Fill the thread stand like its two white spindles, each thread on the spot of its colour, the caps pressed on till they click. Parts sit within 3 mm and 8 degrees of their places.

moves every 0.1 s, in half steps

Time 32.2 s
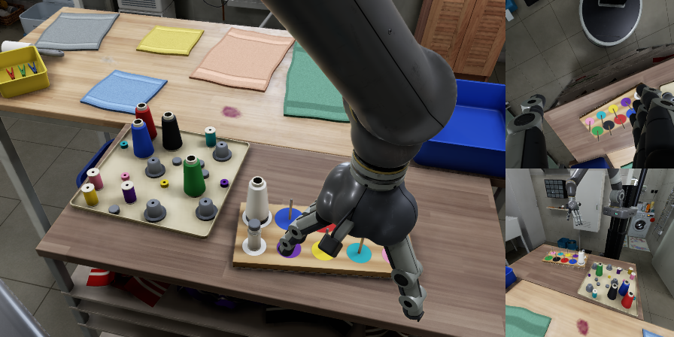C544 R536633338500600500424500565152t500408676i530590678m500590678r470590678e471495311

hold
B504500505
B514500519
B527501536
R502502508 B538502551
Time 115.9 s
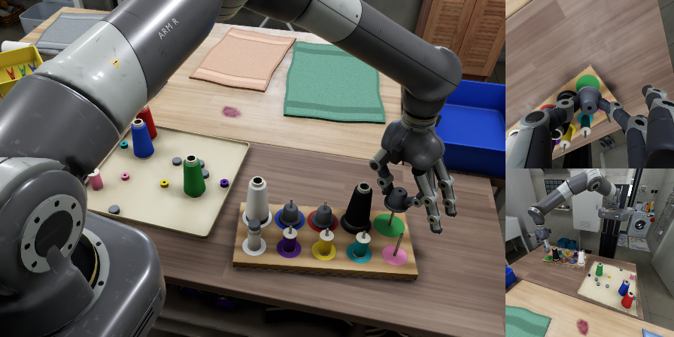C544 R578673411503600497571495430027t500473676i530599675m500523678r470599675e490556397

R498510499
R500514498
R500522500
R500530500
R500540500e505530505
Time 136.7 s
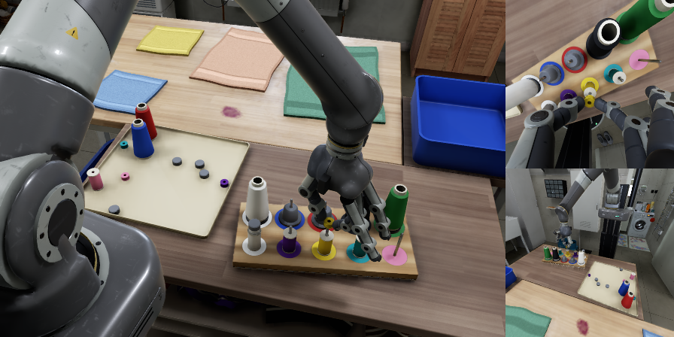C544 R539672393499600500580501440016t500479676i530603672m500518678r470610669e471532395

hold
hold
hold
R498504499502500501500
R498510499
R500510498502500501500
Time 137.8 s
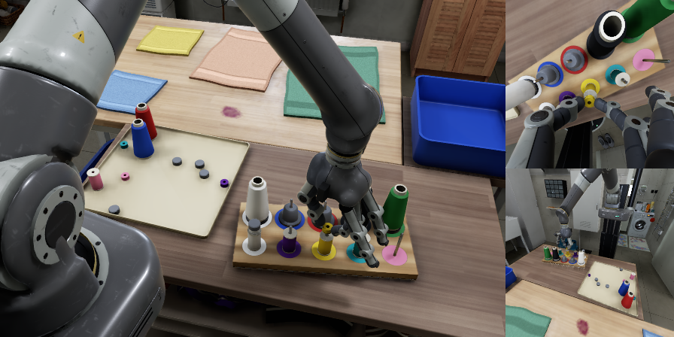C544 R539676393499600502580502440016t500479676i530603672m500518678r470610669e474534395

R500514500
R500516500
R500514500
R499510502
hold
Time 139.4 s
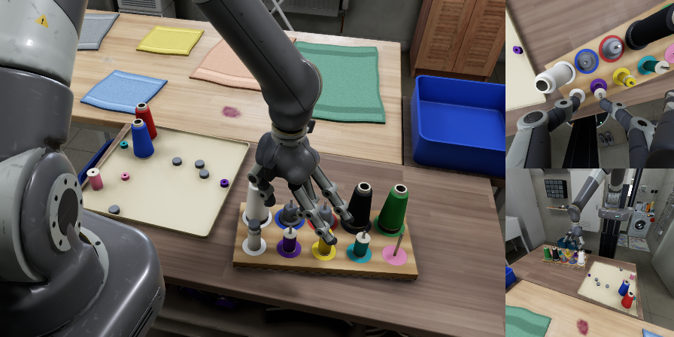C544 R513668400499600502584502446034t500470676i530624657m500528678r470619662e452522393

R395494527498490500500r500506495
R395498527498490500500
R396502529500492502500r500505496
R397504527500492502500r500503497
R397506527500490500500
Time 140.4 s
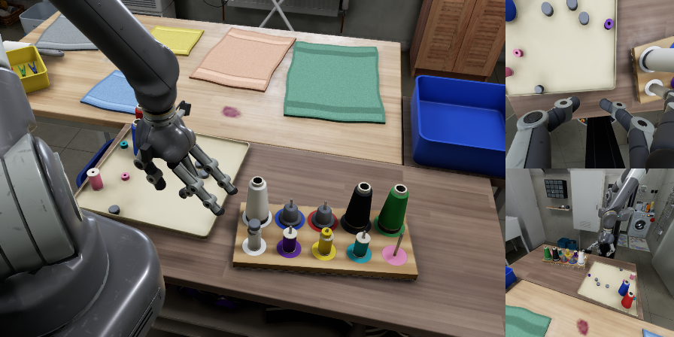C544 R456672414500600501592500461034t500470676i530625657m500528678r470625657e412520383

R399524526500492502500e439522484
R400528528500492502500e441528485
R403534525500492500500
R407542524500492500500
R422550519500494500500
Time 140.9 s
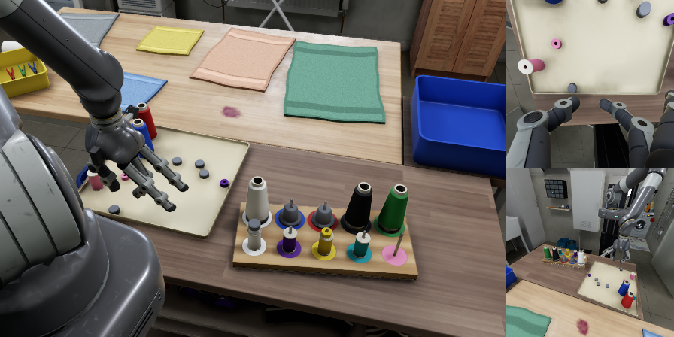C544 R429680421500600500595500468034t500470676i530625657m500528678r470625657e395528380

R442552514500494502500
R467544510
R489532505
R496516501
R500504500502500500500
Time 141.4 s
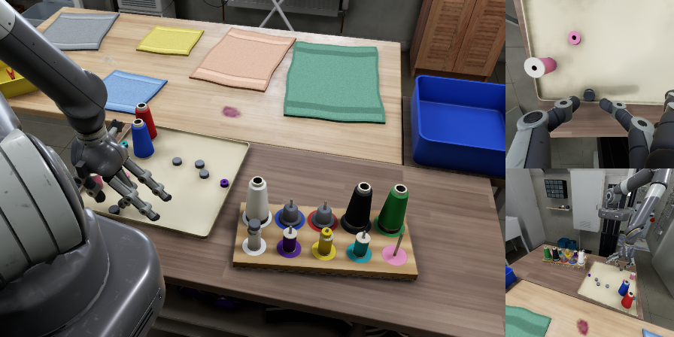C544 R420691424499600500596501471034t500470676i530625657m500528678r470625657e391537382

hold
hold
R500508500
R500518500
R500524500
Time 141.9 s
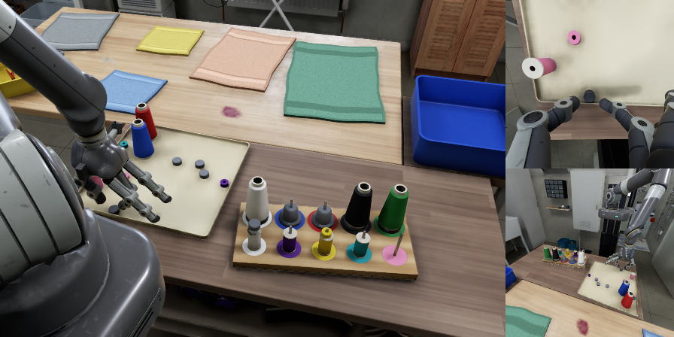C544 R420693424500600500596500471034t500470676i530625657m500528678r470625657e391538383

R500526500t500504500m500496500
R500522500
R500514500t500504500m500496500
R500508500t500504500m500496500
Rt500504500m500496500
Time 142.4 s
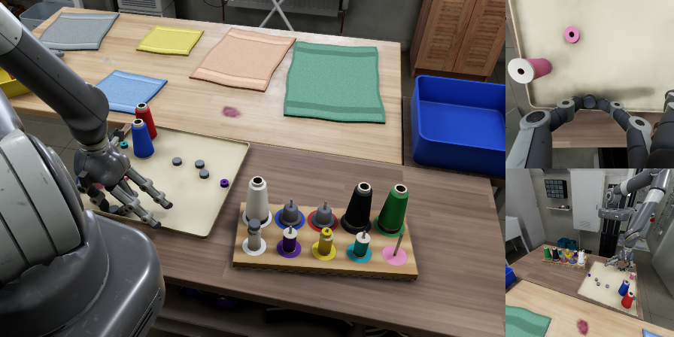C544 R420697424500600501596501471025t500474676i530625657m500523678r470625657e391542386

Rt500504500m500496500
Rt500504500m500496500
Rt500501499i500499501m500497499r500499501
Rt500503499i500494505m500494498r500494505
Ri500493506r500493506
Rt500504499i500492506m500494498r500492506
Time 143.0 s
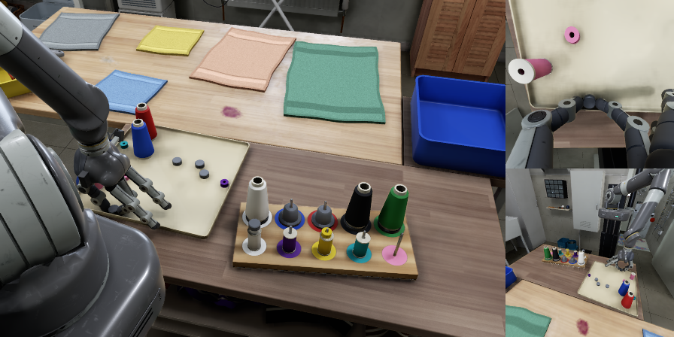C544 R420697424499600501596501471021t500476676i530620661m500520678r470620661e391542386

Ri500492506r500492506
Ri500492506r500492506
R501500498i500492505r500492505
R501486498i500492505r500493505
R504468499i500493504r500494503
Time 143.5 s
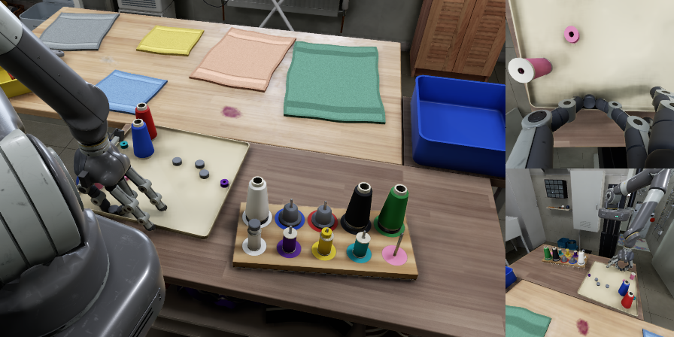C544 R420696424500600501596501471020t500477675i530608669m500520678r470608669e391541385

R514444497i500495503r500495503
R527426491e508444471
R544418487e518438471
R562418485
R578428481
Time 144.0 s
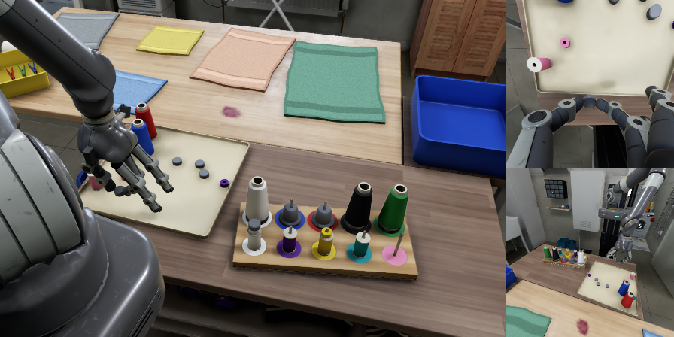C544 R430677421500600501596501471020t500477676i530603672m500520678r470603672e396525378

R587440477
R595452475
R597460475
R601468474
R603472473e556482511
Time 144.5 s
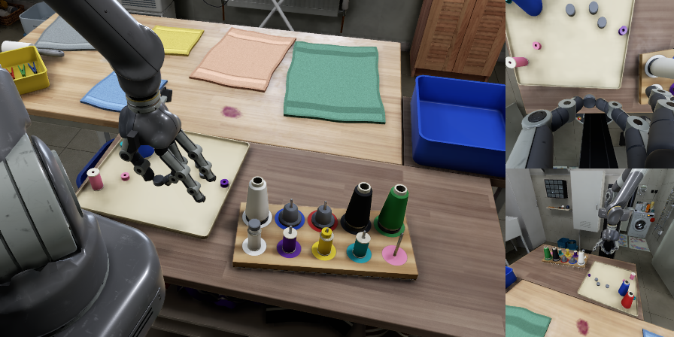C544 R455664415499600501596501471020t500477676i530603672m500520678r470603672e413513378

R603478475
R603484473
R605488473
R606490472
R605494473
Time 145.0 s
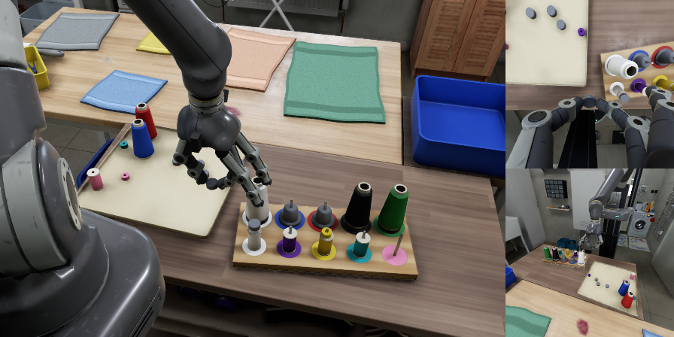C544 R484659407499600501596501471020t500477676i530603672m500520678r470603672e431511382

R605498473
R605504473
R605508473e569522520
R605510473
R603514475
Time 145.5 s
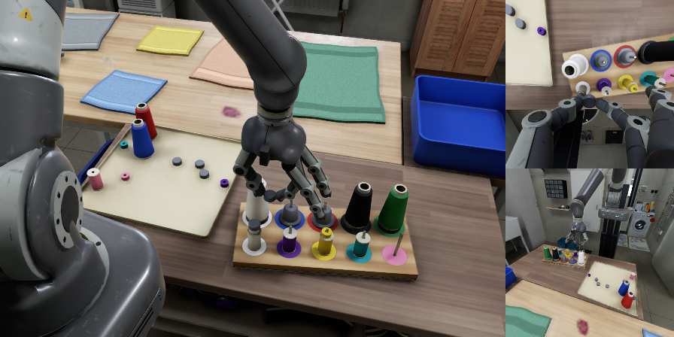C544 R513661400499600500596501471020t500477676i530603672m500520678r470603672e452515387

R603520473
R599528474
R583532478
R562536483
R537532491
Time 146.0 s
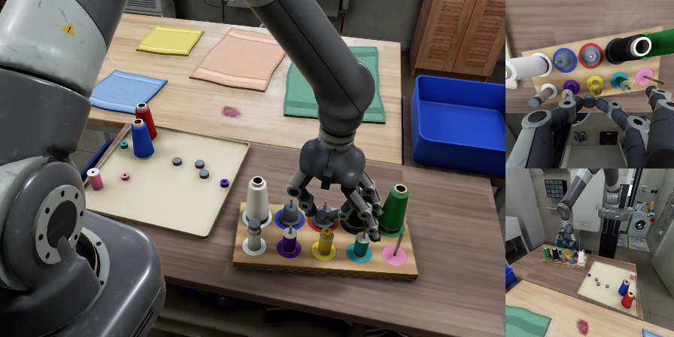C544 R537669394499600500596501471020t500477676i530603672m500520678r470603672e472525390

R517526496
R506514499
hold
hold
hold
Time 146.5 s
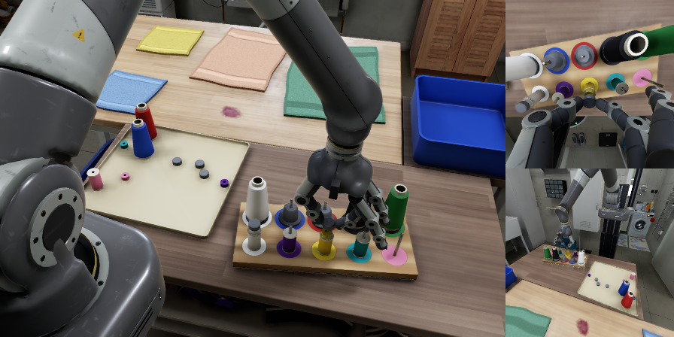C544 R539672393499600501596501471020t500477676i530603672m500520678r470603672e475528391

R500506500
R500510500
R500510500
R498508500
R498508500
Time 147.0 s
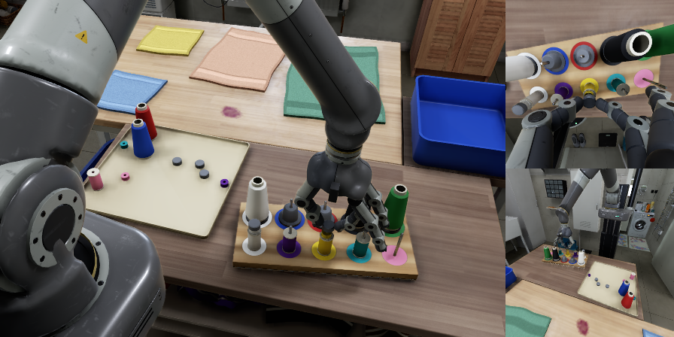C544 R539674393500600501596500471020t500477676i530603672m500520678r470603672e476529391

R500508500
R500508500
R500508500
hold
hold
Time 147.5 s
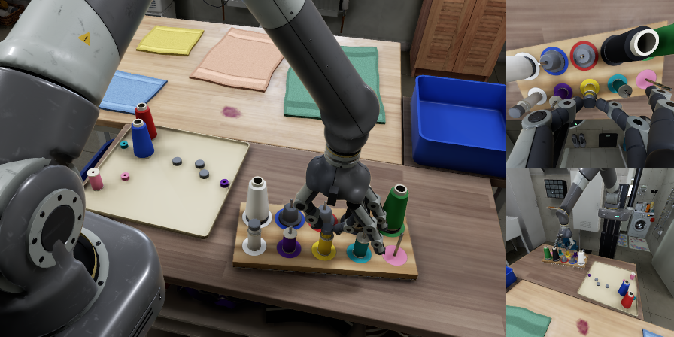C544 R539676393500600500596501471020t500477676i530603672m500520678r470603672e477530392

hold
Rt500502499m500497499
Rt500501500m500499500
Rt500498500m500502500
Rt500497500m500503500
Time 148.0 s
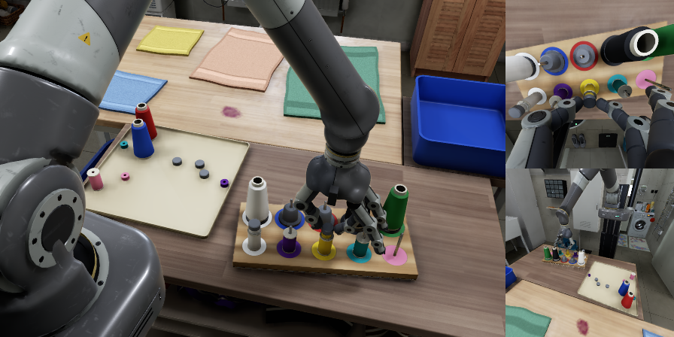C544 R539676393500600501596501471023t500476676i530603672m500522678r470603672e477530392

hold
Ri500503498m500502500r500503498
R500492500500500498500i500512493r500512493
R500480500499500494500t500499500i500515490m500501500r500516489e471492507
R498478500496500493500t500504500i500517487m500496500r500517487e468490506
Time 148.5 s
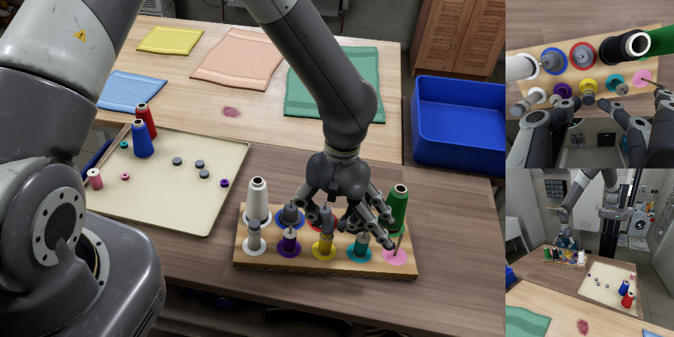C544 R539673393502600500596498471027t500474676i530616664m500524678r470616664e474529392

R498488500e484494502
Rt500504500m500496500e498500500
Rt500504500m500496500r500503497
Rt500504500m500496500
R498500500t500504500m500496500
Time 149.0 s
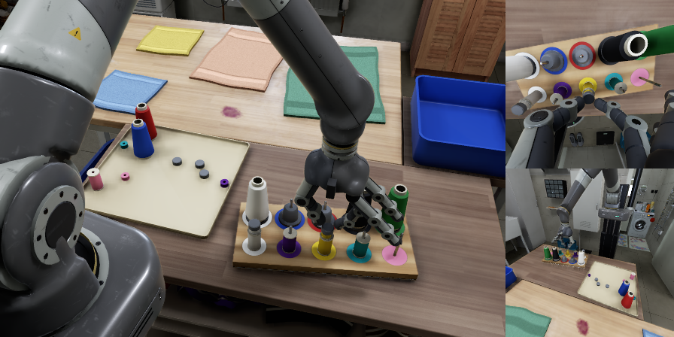C544 R539673393503600499596496471014t500480676i530624657m500517678r470624657e473529392

Rt500504500m500496500
Rt500504500m500496500
Rt500504500m500495500
Rt500504500m500495500
Rt500504500m500495500
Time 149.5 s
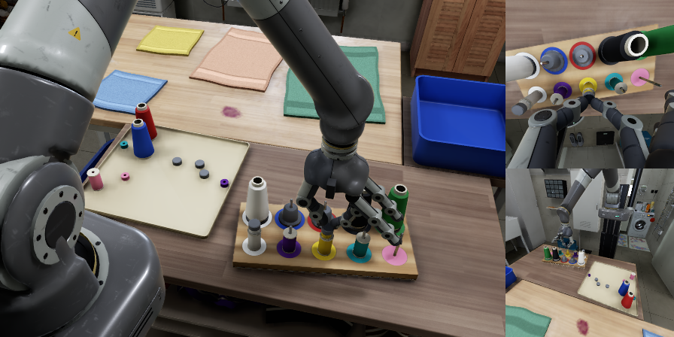C544 R539673393503600499596496471002t500485676i530624657m500511678r470625657e473529392

Rt500504500m500495500
Rt500504500
Rt500504500
R500502500t500506498i500498502m500490496r500498502
R500508500t500503499i500493506m500494498r500493506
R500514500i500493506m500494498r500493506
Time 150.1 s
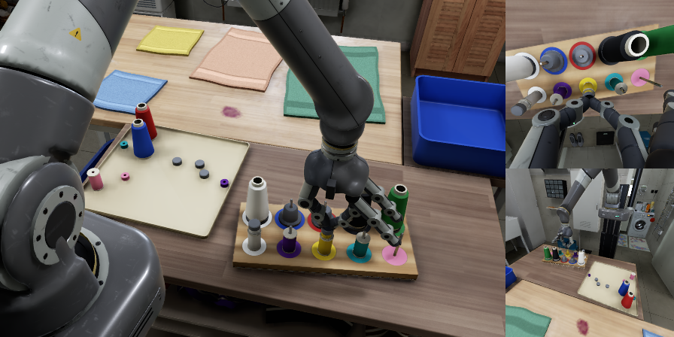C544 R539673393503600499596496471000t500489676i530622659m500508678r470622659e473529393

R500518500i500492506r500492506
R500526500t500505498m500492497
R500532500i500498502
R500538500m500492497r500501500
R500542500i500501499
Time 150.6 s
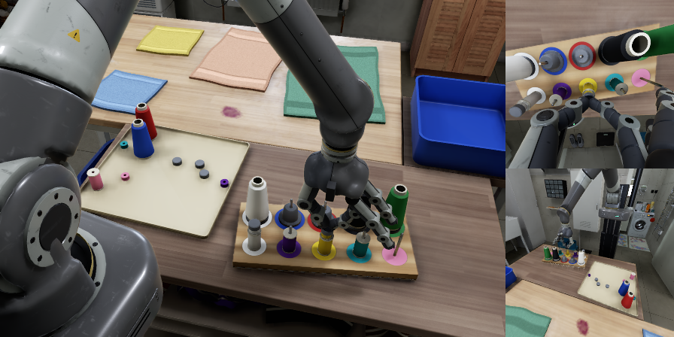C544 R539674393503600500596497471000t500488675i530616665m500507677r470616664e474530393

R500544500
Rr500503497
R500538500
R500524500
R500510500
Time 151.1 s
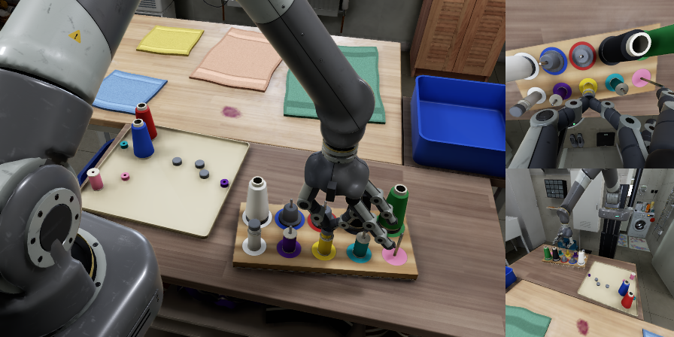C544 R539674393503600499596497471000t500488675i530616664m500507677r470615665e474530392

R500498500
R500486500
R500476500
R498478500t500506498m500491496r500505496
Rt500507497i500499501m500489495
